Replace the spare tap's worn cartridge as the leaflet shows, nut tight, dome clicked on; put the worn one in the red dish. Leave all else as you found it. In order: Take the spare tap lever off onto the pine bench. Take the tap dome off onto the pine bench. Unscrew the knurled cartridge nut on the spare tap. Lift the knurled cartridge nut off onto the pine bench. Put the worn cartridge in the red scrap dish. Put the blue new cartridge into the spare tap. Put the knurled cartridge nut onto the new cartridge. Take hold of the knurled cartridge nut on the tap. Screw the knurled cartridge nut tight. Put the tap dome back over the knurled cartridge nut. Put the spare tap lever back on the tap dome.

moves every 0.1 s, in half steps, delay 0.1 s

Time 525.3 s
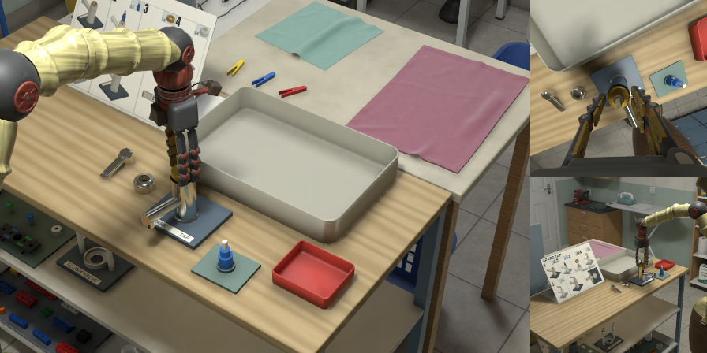C540 R461782596500600500545500411052e410675512

R498498498500618500500
R498496498500618498500
R498496496500618498500
R500496496500618500500
R500498496500620500500
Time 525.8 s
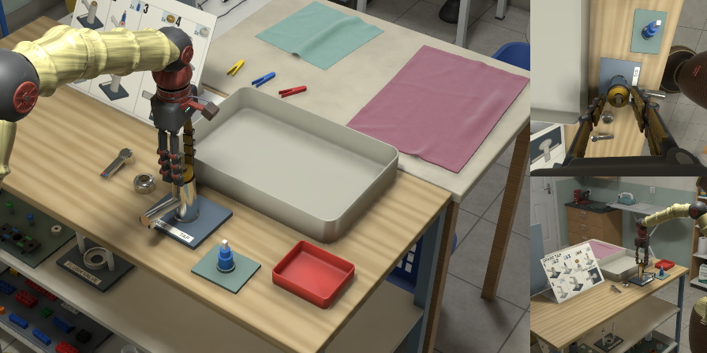C540 R461782596500600500447500415052e410675512

R500498498500620500500
R500496498500618500500
R500496498500618500500
R500496496500618500500
R500496496500618500500
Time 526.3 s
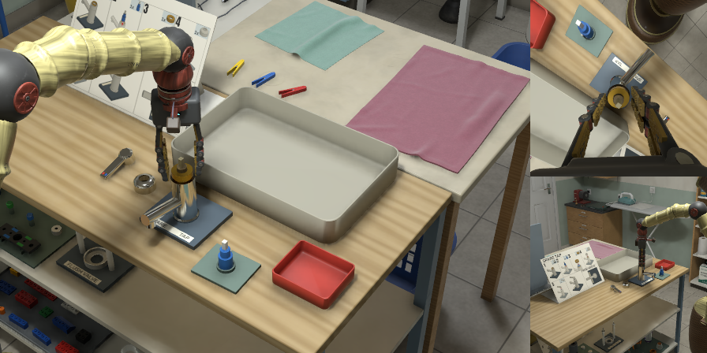C540 R461782596500600500400500503052e410675512

R500496496500618500500
R500496498500620500500
R498496498500620500500
R498496498500618500500
R500496496500618500500
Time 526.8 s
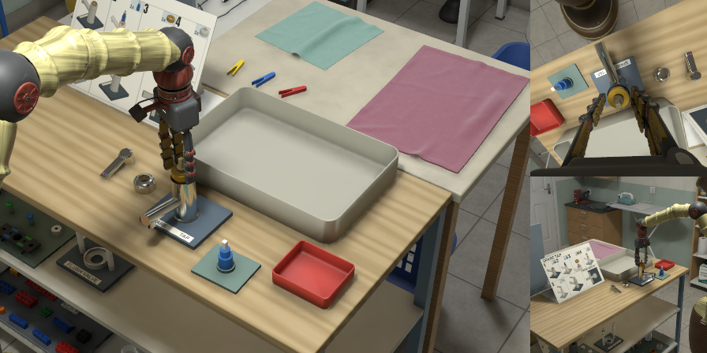C540 R461782596500600500452500588052e410675512

R500496498500618500500
R500496498500618500500
R498496498500618500500
R500496496500620500500
R500496496500620500500
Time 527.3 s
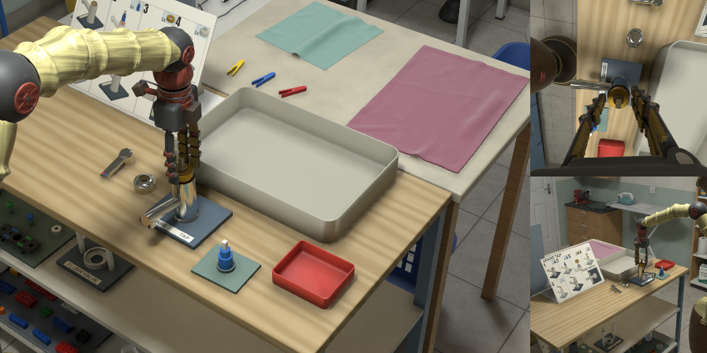C540 R461782596500600500560500580052e410675512

R500496496500618498500
R498496498500616498500
R498496498500604500500
R500498498500586500500
R502498498500552500500
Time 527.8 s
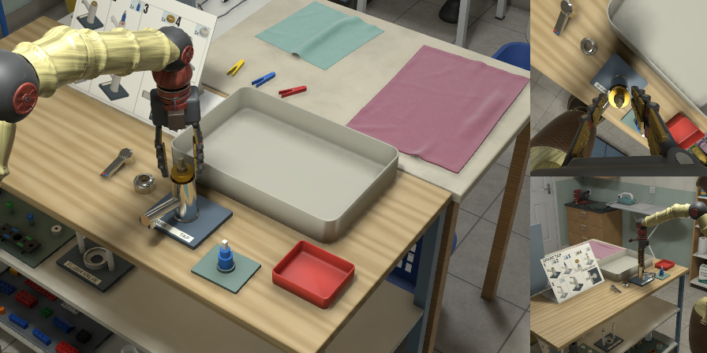C540 R461782596500600500600500505052e410675512

R500498498500522500500
hold
R498496496500500500460
R498496496502498500460
R500496496502498500460
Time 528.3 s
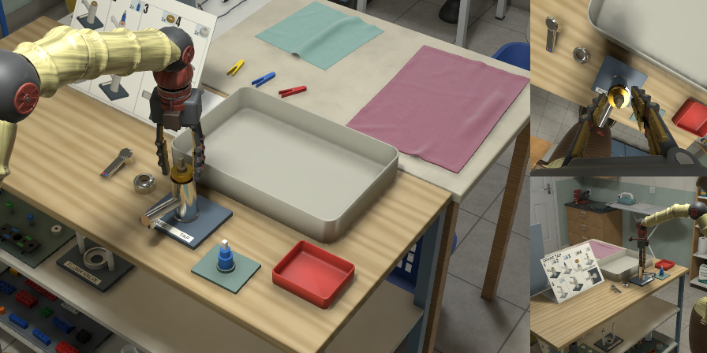C540 R461782596500600500599500489052e410676512

hold
hold
R498498498500500500460
R498496498500500500460
R500496498500500500490
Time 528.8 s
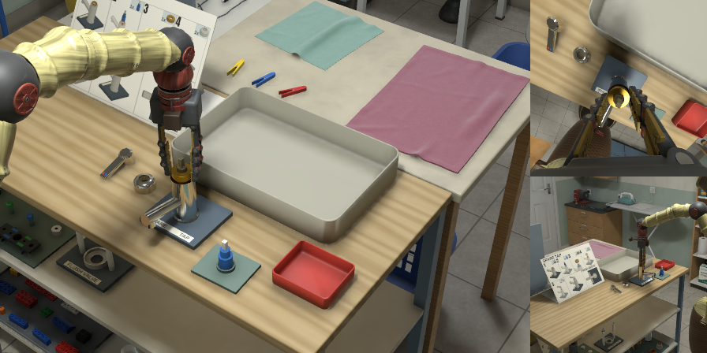C540 R461782596500600500599500490043e410675512

R500496498500500500490
R500496498500500500490
R500498498500496500500
R498496498500468500500
R498496498500436500500
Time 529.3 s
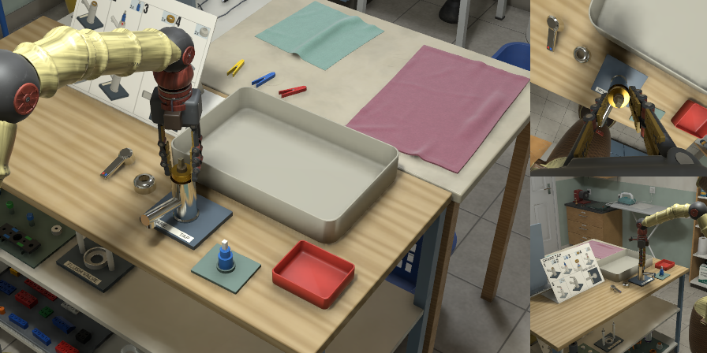C540 R461782596500600500600500497042e410676512

R498496498500406500500
R498496498502390500500
R498496498502382500500
R498496498502382500500
R498496498500380500500
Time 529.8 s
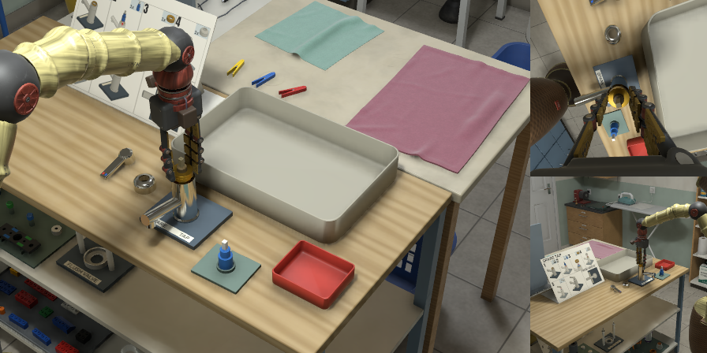C540 R461782596500600500570500571042e410676512

R498496498500380500500
R498496498502380502500
R498496498502382502500
R498496498500382502500
R498496498500380500500
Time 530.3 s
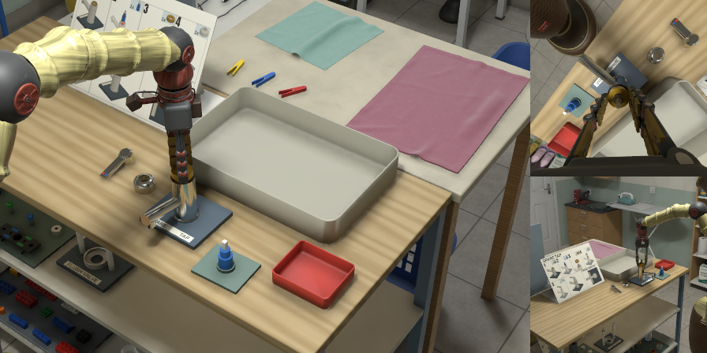C540 R461782596500600500474500597042e410676512

R498496498502380500500
R498496498500380502500
R498496498500382502500
R498496496500382502500
R498496496502380500500
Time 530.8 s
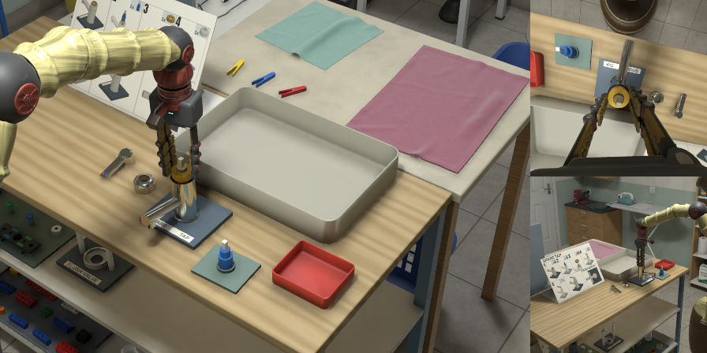C540 R461782596500600499404501527042e410676512

R498496496502380502500
R498496496500382502500
R498496496500382502500
R498496496500382502500
R498496496500382500500
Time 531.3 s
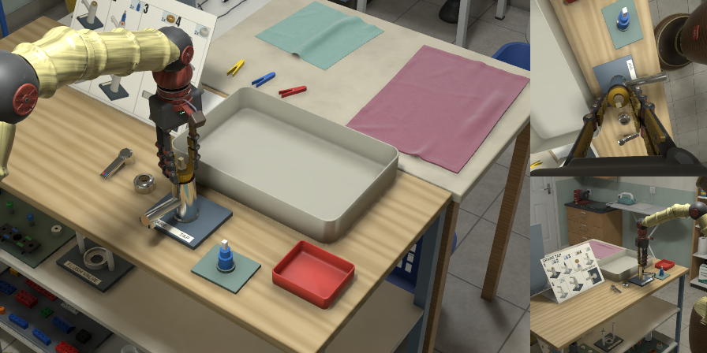C540 R461782596500600500428500430042e409676512

R498496496500380500500
R500496496500380500500
R500496496500382500500
R500496498500384500500
R500496498500396500500
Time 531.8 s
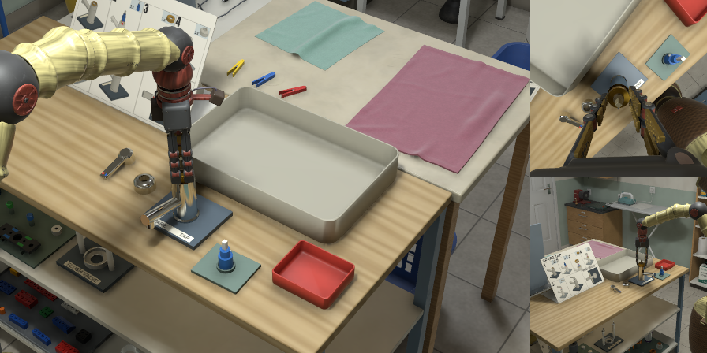C540 R461782596500600500523500403042e409676511

R500496498500412500500
R500496498500448500500
R500496498500478500500
hold
hold
